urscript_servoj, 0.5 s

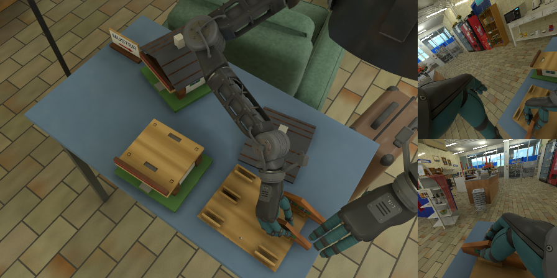R joints 61 37 -85 104 29 -41 101, 548 29 52, 1 64 -77, 100 -1 0, 9, tips 15 34 125, 21 58 126, 4 58 125, -13 57 122. L joints 68 33 -43 104 59 -90 28, 578 103 307, 3 -8 -100, -90 44 -6, 96, tips 15 12 123, 21 -106 124, 4 -106 125, -13 -107 122. Torso joints 328. Base. Camera 878 12 960, -41 -28 -87, -58 82 1
servoj([1.0708, 0.6414, -1.4889, 1.8211, 0.5084, -0.7084, 1.7607]) # right
rq_move(231) # right
set_thumb([0.015, 0.034, 0.125]) # right
set_index([0.021, 0.058, 0.126]) # right
set_middle([0.004, 0.058, 0.125]) # right
set_ring([-0.013, 0.057, 0.122]) # right
servoj([1.1886, 0.5775, -0.7545, 1.8118, 1.0351, -1.5642, 0.4876]) # left
rq_move(0) # left
set_thumb([0.015, 0.012, 0.123]) # left
set_index([0.021, -0.106, 0.124]) # left
set_middle([0.004, -0.106, 0.125]) # left
set_ring([-0.013, -0.107, 0.122]) # left
set_torso([0.328])
set_base([0.000, 0.000, 0.0000])

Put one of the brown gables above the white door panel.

servoj([1.1696, 0.7130, -1.4856, 1.8940, 0.6464, -0.7297, 1.7162]) # right
rq_move(255) # right
set_thumb([0.016, 0.041, 0.123]) # right
set_index([0.021, 0.056, 0.125]) # right
set_middle([0.004, 0.056, 0.125]) # right
set_ring([-0.012, 0.055, 0.121]) # right
servoj([1.1898, 0.5763, -0.7546, 1.8111, 1.0352, -1.5649, 0.4882]) # left
